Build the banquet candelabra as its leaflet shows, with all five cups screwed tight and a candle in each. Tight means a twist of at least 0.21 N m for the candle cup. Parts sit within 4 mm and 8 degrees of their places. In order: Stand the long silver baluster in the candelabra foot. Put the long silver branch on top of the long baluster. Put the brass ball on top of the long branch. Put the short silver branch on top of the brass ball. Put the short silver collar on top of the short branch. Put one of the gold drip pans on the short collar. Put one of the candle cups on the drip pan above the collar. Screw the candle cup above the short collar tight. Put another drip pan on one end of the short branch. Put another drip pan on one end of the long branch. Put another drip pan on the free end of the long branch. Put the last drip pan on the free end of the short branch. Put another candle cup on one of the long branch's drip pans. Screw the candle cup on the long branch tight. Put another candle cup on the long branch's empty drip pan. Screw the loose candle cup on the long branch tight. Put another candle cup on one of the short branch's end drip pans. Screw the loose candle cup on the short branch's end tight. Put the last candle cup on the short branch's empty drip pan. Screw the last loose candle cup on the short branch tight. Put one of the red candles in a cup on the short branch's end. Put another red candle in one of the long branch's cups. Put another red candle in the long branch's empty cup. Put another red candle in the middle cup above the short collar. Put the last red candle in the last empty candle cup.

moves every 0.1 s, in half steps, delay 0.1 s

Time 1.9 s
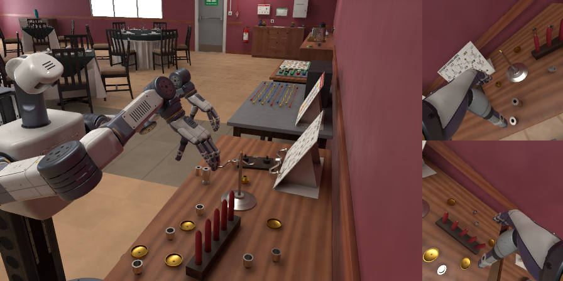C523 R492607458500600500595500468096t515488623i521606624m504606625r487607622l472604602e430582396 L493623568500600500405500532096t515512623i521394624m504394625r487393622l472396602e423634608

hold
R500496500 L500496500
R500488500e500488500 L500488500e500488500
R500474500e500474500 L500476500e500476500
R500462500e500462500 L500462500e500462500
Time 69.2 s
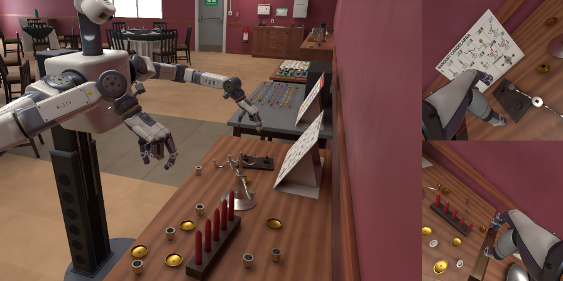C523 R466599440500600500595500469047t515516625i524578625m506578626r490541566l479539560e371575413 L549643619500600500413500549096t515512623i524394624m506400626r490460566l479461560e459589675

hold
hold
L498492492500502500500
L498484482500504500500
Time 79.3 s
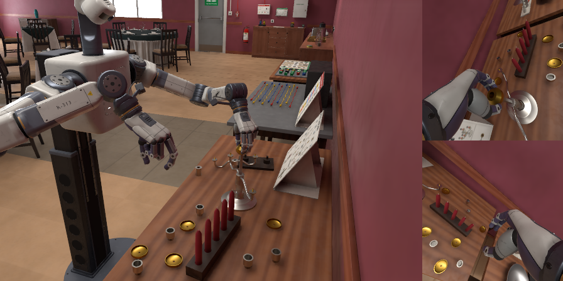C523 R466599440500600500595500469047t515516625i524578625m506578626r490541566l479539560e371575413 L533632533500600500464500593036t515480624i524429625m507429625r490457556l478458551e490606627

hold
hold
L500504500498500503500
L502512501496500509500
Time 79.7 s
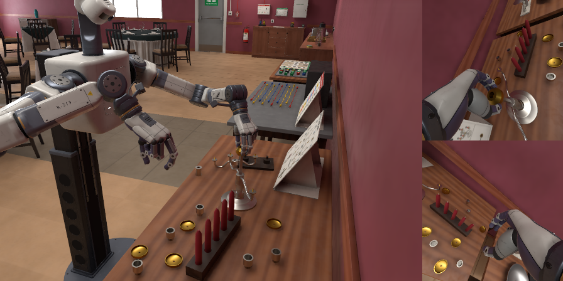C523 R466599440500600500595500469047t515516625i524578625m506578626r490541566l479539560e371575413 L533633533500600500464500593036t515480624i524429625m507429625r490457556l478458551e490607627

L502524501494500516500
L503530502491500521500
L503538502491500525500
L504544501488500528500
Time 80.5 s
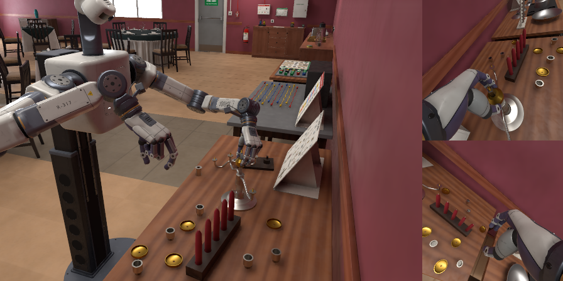C523 R466599440500600500595500468047t515516625i524578625m506578626r490541566l479539560e371575413 L533648533467594487464500593035t514480624i524429625m506429624r490457556l478458551e487614622

L502528501494500516500
L500520500496500509500
L500516500
L500512500
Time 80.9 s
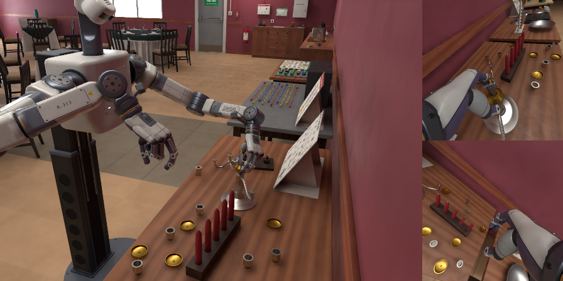C523 R467599440500600500595500469047t515516625i524578625m506578626r490541566l479539560e371575413 L533653533458589484464500593035t514480624i524429625m506430624r490457556l478458551e487615620

L498508499
Lt503486497m499505499
hold
hold
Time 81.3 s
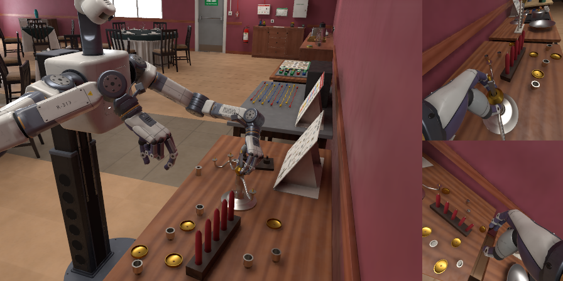C523 R467599440500600500595500469047t515516625i524578625m506578626r490541566l479539560e371575413 L533655533458589484464500593035t514480624i524429625m506430624r490457556l478458551e487616619

Lt501493499i500504499m500503500
Lt499500500i501500500m501500500
Lt500502500i500498500m501498500
L499500502t500504500i500496500m501496500
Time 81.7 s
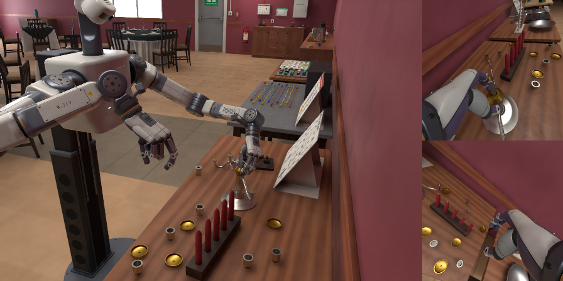C523 R466599440500600500595500469047t515516625i524578625m506578626r490541566l479539560e371575413 L533655533458589484464500593037t514481624i524429625m506429625r490457556l478458551e487616619

Lt501510500i499488500m500489500r500501502l500501501
Lt501513500i500486500m500485500r500503503l500500503
Lt501509500m500489500r500501505l500501503
Lt501503500r500501503l501502506
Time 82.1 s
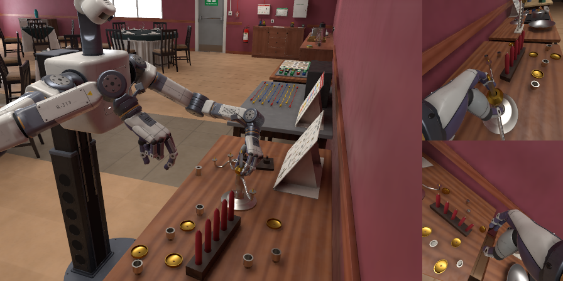C523 R466599440500600500595500469047t515516625i524578625m506578626r490541566l479539560e371575413 L533655533458589484464500593061t514492624i524416626m506416625r490459558l478459553e487616620

Lr500499505
Lr500501505l500500503
Ll500500502
Lr500500502
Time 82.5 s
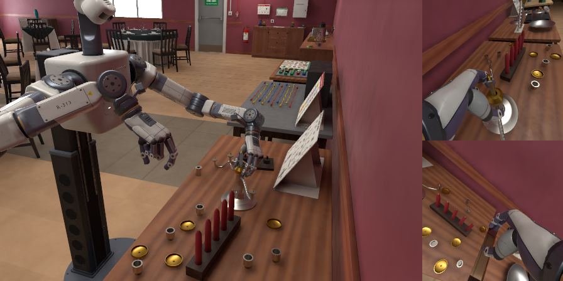C523 R466599440500600500595500469047t515516625i524578625m506578626r490541566l479539560e371575413 L533655533458589484464500593065t515493624i524413625m506414625r490459564l478460558e487616620

Lr500500501
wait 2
L506488502
L512474503
L520460506
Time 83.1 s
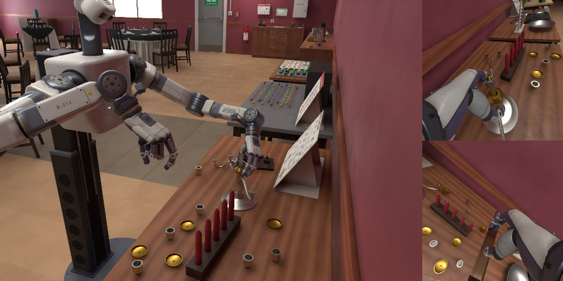C523 R466599440500600500595500469047t515516625i524578625m506578626r490541566l479539560e371575413 L534653534458589484464500593065t515493624i524413625m506413625r490460566l478461559e488614619

L524450511
L527444518501502498500
L524448528501504496500
L520460547500504493500
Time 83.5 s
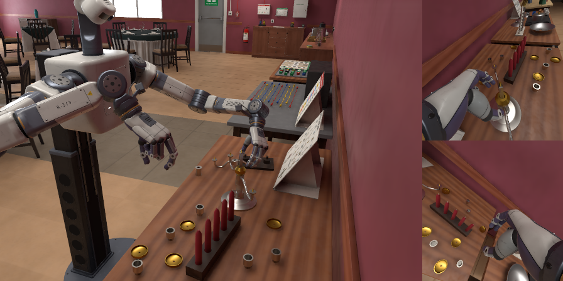C523 R466599440500600500595500469047t515516625i524578625m506578626r490541566l479539560e371575413 L539643537459590484465500594065t515493624i524413625m506413625r490460566l478461559e491609620

L512476565501504491500t500495500i500505500m500505501
L502498583502508487500
L496514596502510482500t500495500i500505500m500505500
L490526599502512479500i499501500m500501500
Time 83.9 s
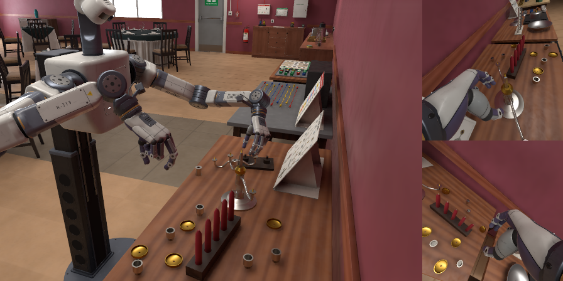C523 R466599440500600500595500469047t515516625i524578625m506578626r490541566l479539560e371575413 L541639551466593487469502595056t515489624i524418625m506418626r490460566l478461559e487608632

L485534598504514476500t500492500i499504500m500503500r500500499l501500499e459500583
L482542596504516472500t500498500i500502500m500501500r500500501l501500500
L481546593503518471500t500493499i500505499m500505499r500500499l500500499
L480552592503518471500t500503500i500499500m500499500r500500501l500500501
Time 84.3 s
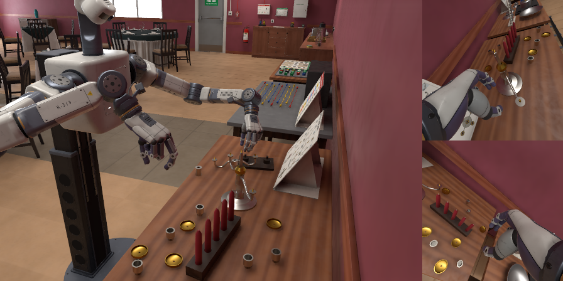C523 R466599440500600500595500469047t515516625i524578625m506578626r490541566l479539560e371575413 L539647572483598492480505598048t515484624i524421625m506420625r490460566l479461559e477609649

L481554590503516473500m500499500
L479560589504514476500
L480562585503512478500
L482564577502510482500
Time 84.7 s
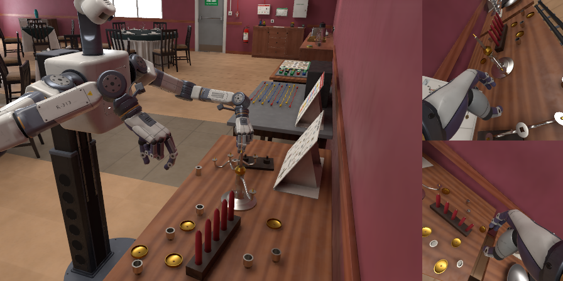C523 R466599440500600500595500469047t515516625i524578625m506578626r490541566l479539560e371575413 L535659591502600495492505600051t515486624i523420625m506420625r490460566l479461560e466608662

L485564569502508487500
L490560551501506491500
L494552534502504494500
L497544515
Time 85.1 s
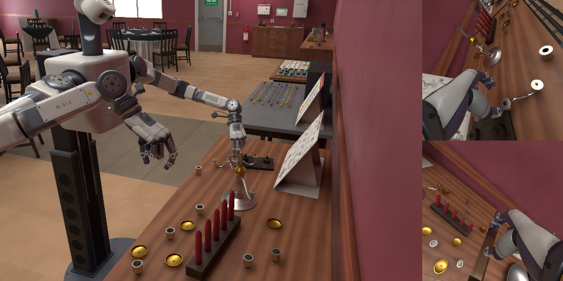C523 R466599440500600500595500469047t515516625i524578625m506578626r490541566l479539560e371575413 L533672604510599495498505600052t515486624i523420625m506420625r490460566l479461560e459609666

L502534504
L503518499
hold
hold
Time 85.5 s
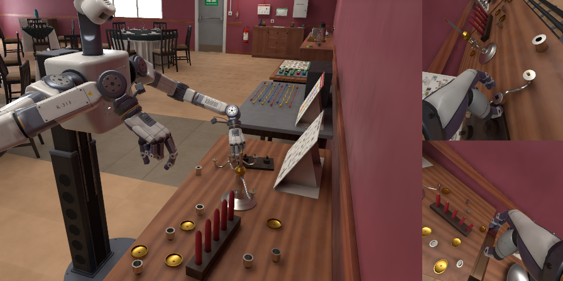C523 R466599440500600500595500469047t515516625i524578625m506578626r490541566l479539560e371575413 L533677605511599496499505600052t515486624i523420625m506420625r490460566l479461560e459611665

L501504498503500499500
L501510498506500499500
L502516497506498499500
L504518498504498501500
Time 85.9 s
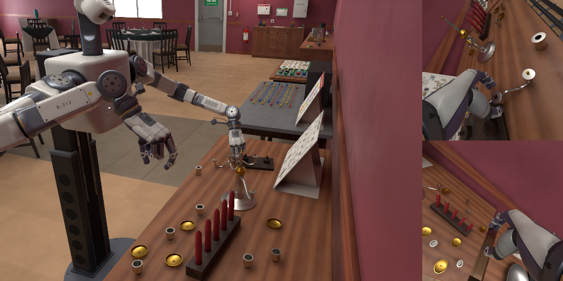C523 R466599440500600500595500469047t515516625i524578625m506578626r490541566l479539560e371575413 L533679605512599498498502600052t515486624i523420625m506420625r490460566l479461560e460612664

L503518499
L502518501e504502493
L500512500
hold
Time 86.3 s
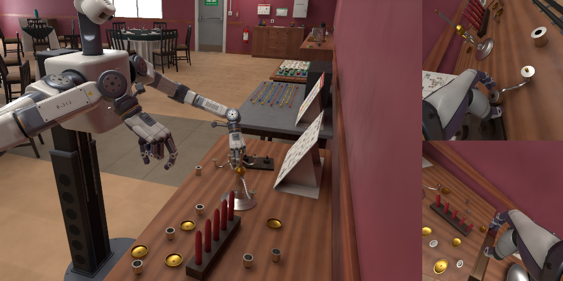C523 R466599440500600500595500469047t515516625i524578625m506578626r490541566l479539560e371575413 L533683605511599500498501600052t515486624i523420625m506420625r490460566l479461560e461613663

hold
Lt500495500i500505500m500505500
hold
L500502500t500495500i500505500m500505500
Lt500496500i500505500m500505500
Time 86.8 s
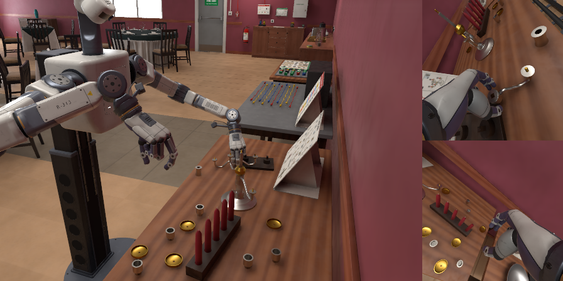C523 R466599440500600500595500469047t515516625i524578625m506578626r490541566l479539560e371575413 L533683605511599500498501600043t515483624i523424625m506424625r490460566l479461560e461613663

Lt500496500i500505500m500505500
Lt500496500i500505500m500505500
Lt499496500i500505500m500505500
Lt499496500i500505500m500505500
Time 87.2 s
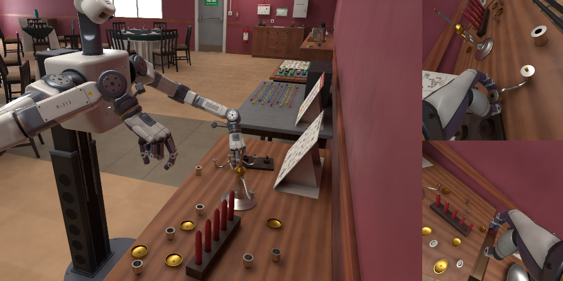C523 R466599440500600500595500469047t515516625i524578625m506578626r490541566l479539560e371575413 L533683605511599500498501600033t516478625i523430625m506430625r490460566l479461560e461613663

Lt500495500i500505500m500505500
Lt500500499i500506500m500499500
Lt500494499i500502499m500502499r500500499
Lt501488497i499504498m500504498r500500497l500500498
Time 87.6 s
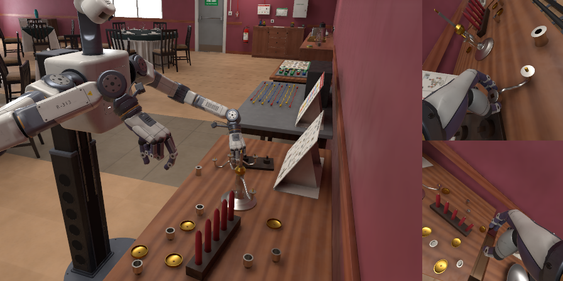C523 R466599440500600500595500468047t515516625i524578625m506578626r490541566l479539560e371575413 L533683605511599500498501600029t515477624i524434626m506432625r490460566l479461560e461613663

Lt501486497i499504498m500506498l501500497
Lt501490498m500504499r500500497
Lt501490498m500505499r500500497l501499497
Li499506499r500500497
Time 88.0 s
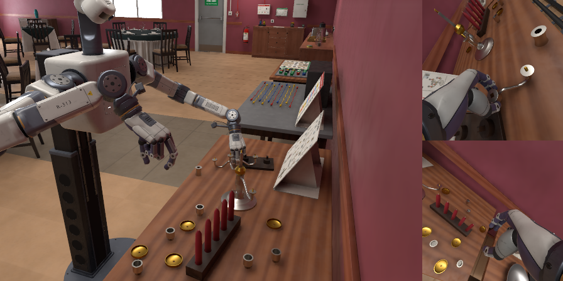C523 R466599440500600500595500469047t515516625i524578625m506578626r490541566l479539560e371575413 L533683605511599500498501600027t515475624i524433625m506433625r490460562l479460556e461613663

Lt501489498r500500497l500500498
Lr500500497l500500498
L500496500m500506498l500500498
L500488500r500499497l500499498
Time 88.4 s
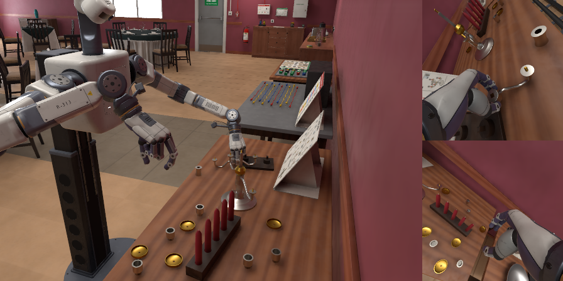C523 R466599440500600500595500469047t515516625i524578625m506578626r490541566l479539560e371575413 L533683605511599500498501600027t515475624i523433626m506433625r490460559l479460553e461613663

L500480500t501488497l500499498
L500470500t501486497i499507498
L500468500m499507498r499499499l500499499
L500466500
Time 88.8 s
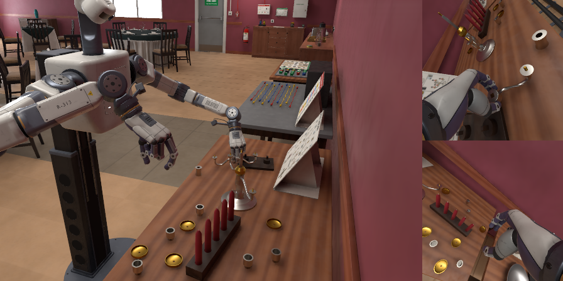C523 R466599440500600500595500469047t515516625i524578625m506578626r490541566l479539560e371575413 L533678605511599500498501600027t515475624i524433626m506433625r490459557l478459552e460610664

L500476500m500507497r499499499
hold
L500496500
hold
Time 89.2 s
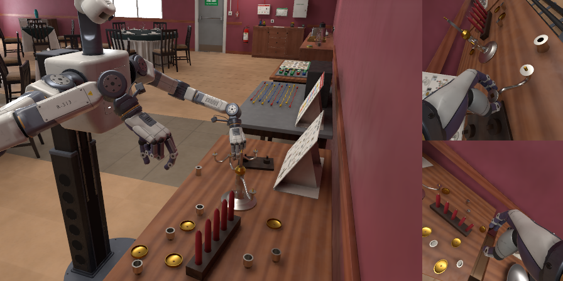C523 R467599440500600500595500469047t515516625i524578625m506578626r490541566l479539560e371575413 L533675605511599500498501600026t515475625i524434625m506433625r490458556l478458551e460609665

hold
L498482499
L497464493
L496442485500498500500
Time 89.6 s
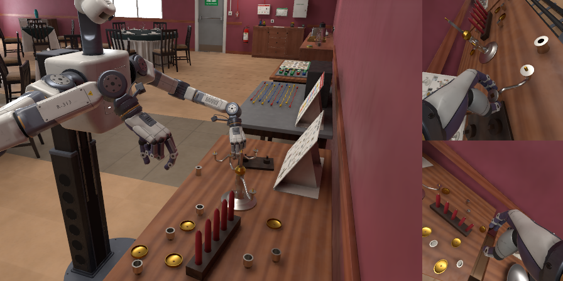C523 R467599440500600500595500469047t515516625i524578625m506578626r490541566l479539560e371575413 L533672605511599500498501600026t515475625i524434625m506433625r490458556l478458551e460608666

L493430471
L495420453501496503500
L495414439499496504500
L496412426499494504500
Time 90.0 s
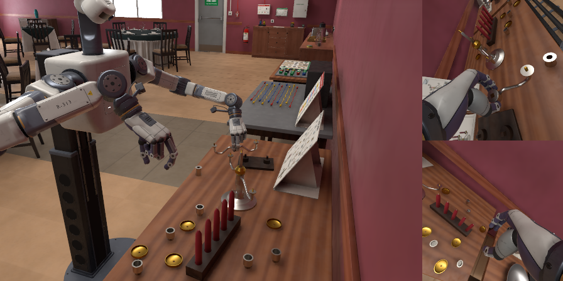C523 R466599440500600500595500468047t515516625i524578625m506578626r490541566l479539560e371575413 L532656596510600500495501600026t515475625i524434625m507433625r490458556l478458551e463604666

L497416421499492504500
L499420415499492504500
L500424413499492504500
L500426409498490506500
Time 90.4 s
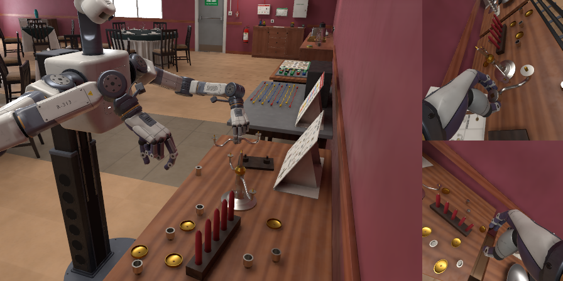C523 R466599440500600500595500468047t515516625i524578625m506578626r490541566l479539560e371575413 L532640579506600500490501599026t515475625i524434625m507433625r490458556l478458551e472604659

L501430407498490506500
L501434405499490504500e556494434
L499438403499492504500e555490428
L500440402499494504500e552490422
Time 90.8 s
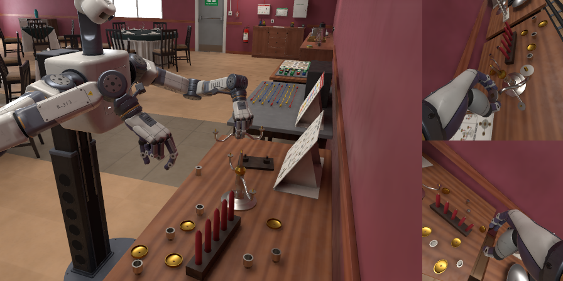C523 R467599440500600500595500468047t515516625i524578625m506578626r490541566l479539560e371575413 L532626559502600500482500598026t515475625i524434625m506434625r490458556l478458551e483604645

L500446402499494502500e548490417
L501456407499494502500e540490421
L501468419e532488430
L501484436500498500500e521490447
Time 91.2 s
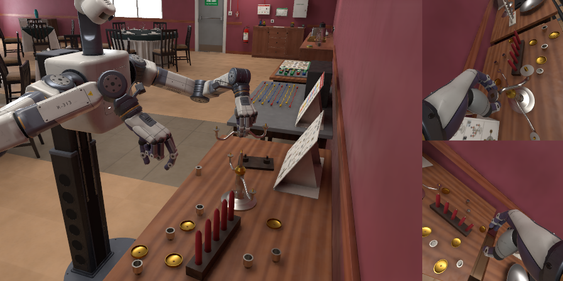C523 R467599440500600500595500468047t515516625i524578625m506578626r490541566l479539560e371575413 L532618539500600500479500598026t515475625i524434625m506433625r490458556l478458551e492602628

L501498455500498500500
L499512476
L499520490
L498516499
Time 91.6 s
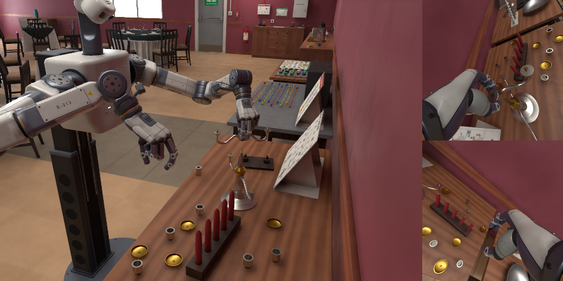C523 R467599440500600500595500469047t515516625i524578625m506578626r490541566l479539560e371575413 L533620533500600500478500598026t515475625i524434625m506433625r490458556l478458551e493602623

hold
hold
L500496500
hold
L500504500
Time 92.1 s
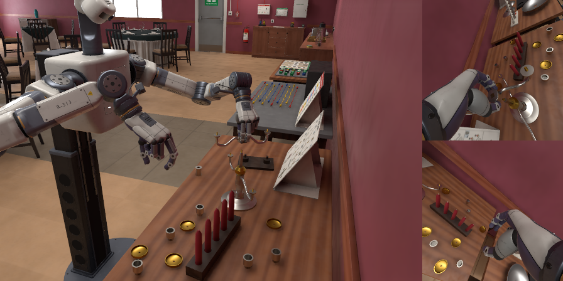C523 R466599440500600500595500469047t515516625i524578625m506578626r490541566l479539560e371575413 L533621533500600500478500598026t515475625i524434625m506433625r490458556l478458551e493603623

L500516500
L500528500
L499534502
L499532502498500499500t500486496r500499500
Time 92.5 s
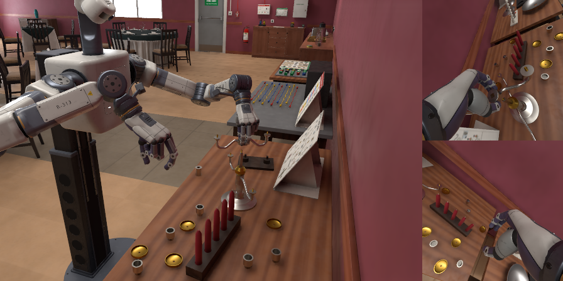C523 R466599440500600500595500469047t515516625i524578625m506578626r490541566l479539560e371575413 L533625533500600500478500598026t515475625i524434625m506433625r490458556l478458551e492605624

L500524500
L498518499
L498514499
L500512500
